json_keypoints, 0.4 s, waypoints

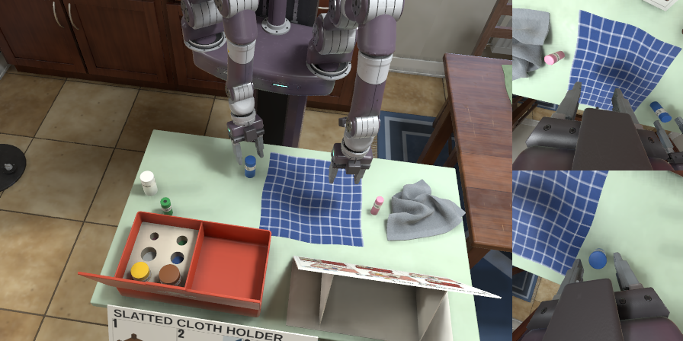R 304 27 86, 26 22 -94, 65 -76 0, 58. L 346 309 150, -1 -1 -100, 27 -96 1, 59. Base. Camera 1094 244 1155, -57 -14 -81, -28 96 3
{"right": {"points": [273.8, 0.8, 198.5, 279.0, 56.8, 85.6, 329.9, -2.3, 85.5]}, "left": {"points": [346.6, 310.1, 269.8, 356.4, 271.0, 150.1, 335.1, 347.1, 149.5]}, "base": [0.0, 0.0, 0.000]}

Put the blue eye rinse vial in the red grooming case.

{"right": {"points": [278.4, 4.5, 177.9, 283.8, 60.6, 65.1, 334.7, 1.5, 65.1]}, "left": {"points": [346.5, 310.0, 269.8, 356.3, 270.9, 150.1, 335.0, 346.9, 149.5]}, "base": [-0.1, 0.1, 0.001]}
